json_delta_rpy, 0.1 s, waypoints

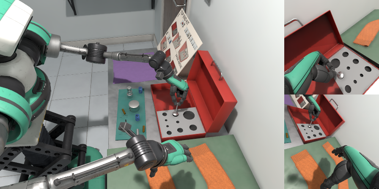R 544 -331 194, 0 0 -100, 87 50 0, 96, tips 15 -12 123, 21 106 124, 4 106 125, -13 107 122, -28 104 102. L 662 -7 107, -8 -23 -97, -97 26 2, 0, tips 15 -39 124, 16 -55 126, 6 -44 67, -10 -42 59, -21 -40 53. Base. Camera 448 -660 836, 6 71 -70, 99 -12 -3

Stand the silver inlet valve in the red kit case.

{"right": {"position": {"x": 0.0, "y": -0.4, "z": -0.2}, "rotation": {"roll": 0.0, "pitch": 0.4, "yaw": -0.1}, "thumb": {"thumb_x": -0.1, "thumb_y": 0.1, "thumb_z": 0.0}, "ring": {"ring_x": 0.0, "ring_y": -0.1, "ring_z": 0.0}}, "left": {"position": {"x": 1.2, "y": 0.6, "z": -4.2}, "rotation": {"roll": 0.0, "pitch": 0.1, "yaw": 0.0}, "thumb": {"thumb_x": 1.3, "thumb_y": -7.0, "thumb_z": -2.1}, "index": {"index_x": 1.0, "index_y": 6.0, "index_z": -1.9}, "middle": {"middle_x": -0.1, "middle_y": 0.1, "middle_z": -0.2}, "ring": {"ring_x": -0.1, "ring_y": 0.7, "ring_z": 0.7}, "little": {"little_x": 0.3, "little_y": 0.0, "little_z": 0.0}}, "base": {"forward": 0.1, "left": -0.3, "turn_left": 0.0}}
